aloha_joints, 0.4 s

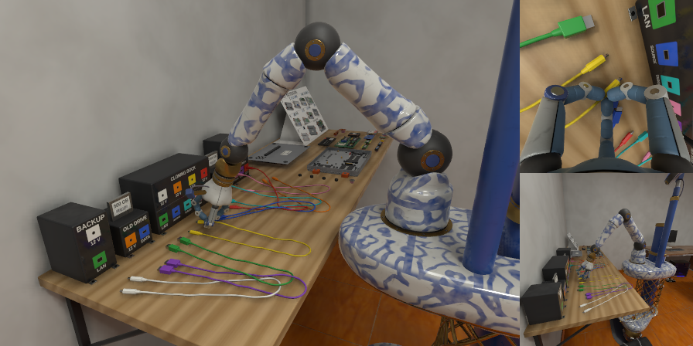R joints -21 40 -12 107 25 10 46, 604 114 23, 43 3 -90, 53 -82 22, 5, tips 0 -12 132, 9 5 131, -8 6 132. Torso joints 495. Base. Camera 42 841 494, 43 -83 -34, -89 -45 -4
[-0.374, 0.692, -0.209, 1.861, 0.432, 0.181, 0.794, 0.04, 0.000, -0.012, 0.132, 0.009, 0.005, 0.131, -0.008, 0.006, 0.132, 0.495, 0.000, 0.000, 0.000]

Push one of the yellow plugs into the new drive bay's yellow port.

[-0.406, 0.651, -0.251, 1.860, 0.424, 0.231, 0.807, 0.01, 0.000, -0.010, 0.131, 0.009, 0.005, 0.131, -0.007, 0.003, 0.131, 0.495, 0.000, 0.000, 0.000]
